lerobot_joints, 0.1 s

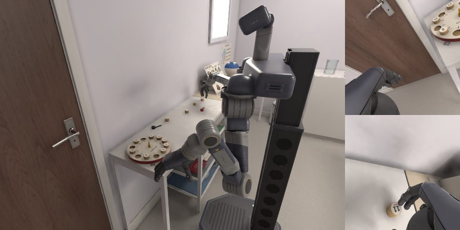R joints 79 66 -63 52 49 -58 10, 466 -697 856, 0 0 -100, 74 -68 0, 46, tips 15 16 124, 24 77 125, 6 77 125, -10 40 66, -21 39 59. L joints 107 24 -36 131 51 -115 -23, 251 425 931, 0 0 -100, -98 -20 0, 96, tips 15 12 123, 21 -106 124, 4 -106 125, -13 -107 122, -28 -104 102. Torso joints 536. Base. Camera 15 900 1430, 40 -81 -42, -90 -43 -4
{"right_j1.pos": 78.9, "right_j2.pos": 66.2, "right_j3.pos": -62.8, "right_j4.pos": 52.4, "right_j5.pos": 48.9, "right_j6.pos": -58.4, "right_j7.pos": 10.1, "right_grip.pos": 48, "right_thumb_x.pos": 15.2, "right_thumb_y.pos": 16.1, "right_thumb_z.pos": 124.2, "right_index_x.pos": 23.6, "right_index_y.pos": 76.6, "right_index_z.pos": 125.3, "right_middle_x.pos": 5.8, "right_middle_y.pos": 77.3, "right_middle_z.pos": 124.7, "right_ring_x.pos": -10.2, "right_ring_y.pos": 40.1, "right_ring_z.pos": 65.6, "right_little_x.pos": -21.2, "right_little_y.pos": 38.9, "right_little_z.pos": 59.2, "left_j1.pos": 107.1, "left_j2.pos": 23.6, "left_j3.pos": -35.6, "left_j4.pos": 130.6, "left_j5.pos": 51.0, "left_j6.pos": -114.9, "left_j7.pos": -22.6, "left_grip.pos": 100, "left_thumb_x.pos": 15.1, "left_thumb_y.pos": 12.0, "left_thumb_z.pos": 123.1, "left_index_x.pos": 21.1, "left_index_y.pos": -105.7, "left_index_z.pos": 124.2, "left_middle_x.pos": 4.0, "left_middle_y.pos": -106.2, "left_middle_z.pos": 125.3, "left_ring_x.pos": -12.5, "left_ring_y.pos": -106.9, "left_ring_z.pos": 121.5, "left_little_x.pos": -28.1, "left_little_y.pos": -104.4, "left_little_z.pos": 102.2, "t1.pos": 536.0, "forward.pos": 0.0, "left.pos": 0.0, "turn_left.pos": 0.0}

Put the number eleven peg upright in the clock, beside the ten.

{"right_j1.pos": 77.3, "right_j2.pos": 67.0, "right_j3.pos": -64.8, "right_j4.pos": 52.7, "right_j5.pos": 42.7, "right_j6.pos": -59.7, "right_j7.pos": 23.4, "right_grip.pos": 48, "right_thumb_x.pos": 15.4, "right_thumb_y.pos": 16.3, "right_thumb_z.pos": 124.3, "right_index_x.pos": 23.6, "right_index_y.pos": 76.7, "right_index_z.pos": 125.4, "right_middle_x.pos": 5.9, "right_middle_y.pos": 77.3, "right_middle_z.pos": 124.7, "right_ring_x.pos": -10.2, "right_ring_y.pos": 40.2, "right_ring_z.pos": 65.4, "right_little_x.pos": -20.7, "right_little_y.pos": 38.9, "right_little_z.pos": 58.6, "left_j1.pos": 107.1, "left_j2.pos": 23.7, "left_j3.pos": -35.5, "left_j4.pos": 130.6, "left_j5.pos": 51.1, "left_j6.pos": -114.9, "left_j7.pos": -22.5, "left_grip.pos": 100, "left_thumb_x.pos": 15.1, "left_thumb_y.pos": 12.0, "left_thumb_z.pos": 123.1, "left_index_x.pos": 21.1, "left_index_y.pos": -105.7, "left_index_z.pos": 124.2, "left_middle_x.pos": 4.0, "left_middle_y.pos": -106.2, "left_middle_z.pos": 125.3, "left_ring_x.pos": -12.5, "left_ring_y.pos": -106.9, "left_ring_z.pos": 121.5, "left_little_x.pos": -28.1, "left_little_y.pos": -104.4, "left_little_z.pos": 102.2, "t1.pos": 535.7, "forward.pos": 0.0, "left.pos": -0.1, "turn_left.pos": 0.0}
